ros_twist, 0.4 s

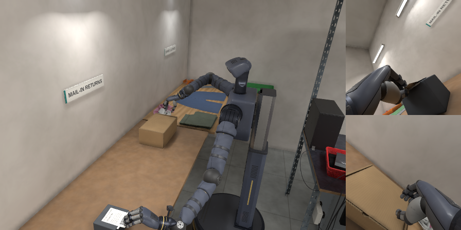R 548 -109 1011, 19 2 -98, 98 9 20, 30, tips 15 24 124, 21 69 125, 4 70 125, -12 70 122, -27 72 109. L 389 813 883, 87 36 -34, -32 -13 -94, 0, tips 15 -39 124, 21 -51 126, 4 -51 125, -13 -50 122, -28 -49 109. Base. Camera -47 1505 1742, 30 -86 -41, -94 -34 3

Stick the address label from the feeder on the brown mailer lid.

right_twist: {linear: {x: 0.000, y: 0.000, z: 0.000}, angular: {x: 0.00, y: 0.00, z: 0.00}}
right_gripper: {position: 0.030}
right_thumb: {thumb_x: 0.000, thumb_y: 0.000, thumb_z: 0.000}
right_index: {index_x: 0.000, index_y: 0.000, index_z: 0.000}
right_middle: {middle_x: 0.000, middle_y: 0.000, middle_z: 0.000}
right_ring: {ring_x: 0.000, ring_y: 0.000, ring_z: 0.000}
right_little: {little_x: 0.000, little_y: 0.000, little_z: 0.000}
left_twist: {linear: {x: -0.005, y: 0.001, z: 0.018}, angular: {x: -0.03, y: 0.01, z: 0.00}}
left_gripper: {position: 0.000}
left_thumb: {thumb_x: 0.000, thumb_y: 0.000, thumb_z: 0.000}
left_index: {index_x: 0.000, index_y: 0.000, index_z: 0.000}
left_middle: {middle_x: 0.000, middle_y: 0.000, middle_z: 0.000}
left_ring: {ring_x: 0.000, ring_y: 0.000, ring_z: 0.000}
left_little: {little_x: 0.000, little_y: 0.000, little_z: 0.000}
cmd_vel: {linear: {x: 0.000, y: 0.000}, angular: {z: 0.000}}
